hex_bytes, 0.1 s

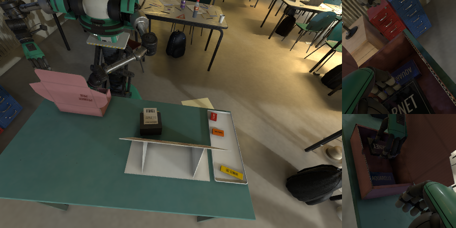R -637 616 750, 0 100 -1, 66 -1 -75, 57, tips 15 11 125, 21 83 126, 4 84 125, -12 84 122, -27 86 109. L -383 704 638, 1 100 0, 100 -1 -7, 69, tips 14 -5 125, 21 -89 126, 4 -89 125, -13 -89 122, -26 -84 111. Base. Camera 1557, 10 78 62, 99 -13 0

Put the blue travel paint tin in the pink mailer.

80080080080080080066B8008008008008008008008008008008008008008008007FF8058B38008008006F9800800800800800800800800800800800800800800800800800800
